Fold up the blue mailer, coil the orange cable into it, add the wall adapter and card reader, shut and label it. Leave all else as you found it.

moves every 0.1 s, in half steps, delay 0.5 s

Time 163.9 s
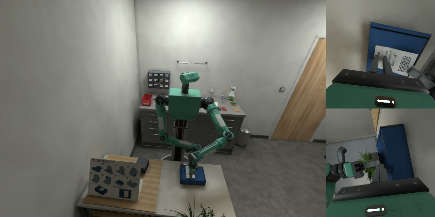C529 R569789487458521412507598520000e505766566 L564793468500600500506500600014e644717509

R497498501499500497510
hold
hold
hold
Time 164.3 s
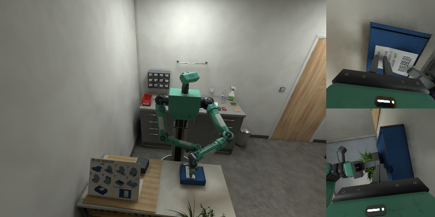C529 R569789487458521412506598520000e505766566 L564793468500600500506500600014e644717509

hold
R505496518501502496500
R514490541
R524478555503500495500
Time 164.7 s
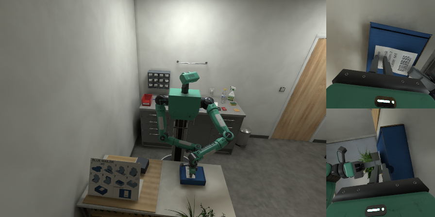C529 R569789487458521412507598520010e505767566 L564794468500600500506500600014e644717510

R522466553505500496500e517514536
R522446546508500496500
R518430541512502493500e512496496 L498510503
R518418538514500493500e507482461 L496500502
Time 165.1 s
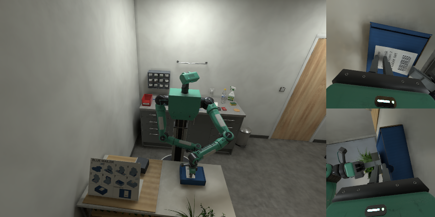C529 R570788491458522412509597521010e506767568 L564794468500600500506500600014e644717510

R516420537514500493500e508472442 L495486504
R511444527511500495500e509476455 L495482528
Re506486477 L501484556
L504504558
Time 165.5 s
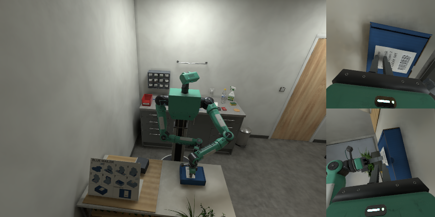C529 R575778501459529414513596526010e508769572 L564794468500600500506500600014e644717510

L503518538
L499522516
hold
L497498501
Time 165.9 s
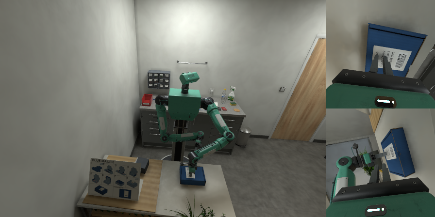C529 R577767506460537416516593534010e509765564 L563791473500600500507500600014e647716510

L498484503
L499480526
L502486554
R498496506 L502506557
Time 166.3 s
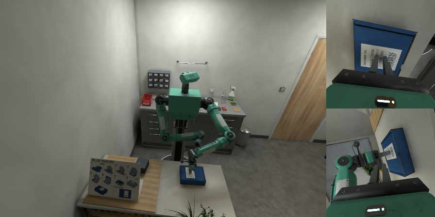C529 R578767506460537416516593533010e509765564 L564794477499600500506500600014e648718511

L501520537
L499522516
L498512503
hold
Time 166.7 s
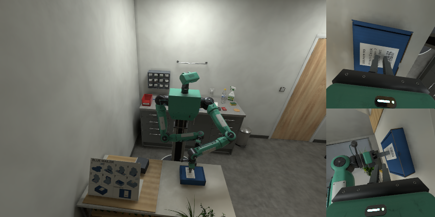C529 R577767506460537416516593533010e509765564 L564791482500600500507500600014e651718512

hold
hold
hold
R502500501
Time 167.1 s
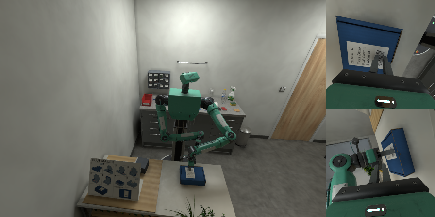C529 R578767506460537416516593533010e509765564 L565794487500600500506500600014e652720513

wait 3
R499492502500500500520 L497482501
R499486502 L499456502502500501526
R499480502 L513434499e522464493
R498480503 L533428501
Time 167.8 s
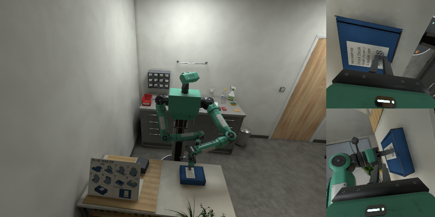C529 R578767506460537416516593533010e510765564 L565794487500600500506500600014e652720513

R499482504 L556428499
R498484503 L572434500
L580436496
L580436496
